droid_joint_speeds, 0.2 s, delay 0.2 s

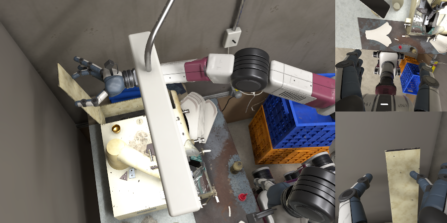R joints 126 19 -18 52 140 -40 -48, 893 -502 370, 100 0 1, 0 -100 -1, 87, tips 0 -54 145, 23 103 129, 0 52 147, -23 102 129. L joints 170 -1 45 91 -14 -73 137, 461 -13 398, 0 0 -100, 0 -100 0, 126, tips 0 76 145, 23 -74 147, 0 -74 147, -23 -74 147. Torso joints 163. Camera 725 9 1106, -11 -44 -89, -97 24 0

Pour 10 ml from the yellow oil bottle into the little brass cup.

[0.00, -0.01, 0.00, 0.00, 0.02, 0.02, -0.02, 0.30, 0.000, 0.000, 0.000, 0.000, 0.000, 0.000, 0.000, 0.000, 0.000, 0.000, 0.000, 0.000, 0.00, 0.00, 0.00, 0.00, 0.00, 0.00, 0.00, 0.00, 0.000, 0.000, 0.000, 0.000, 0.000, 0.000, 0.000, 0.000, 0.000, 0.000, 0.000, 0.000, 0.000]
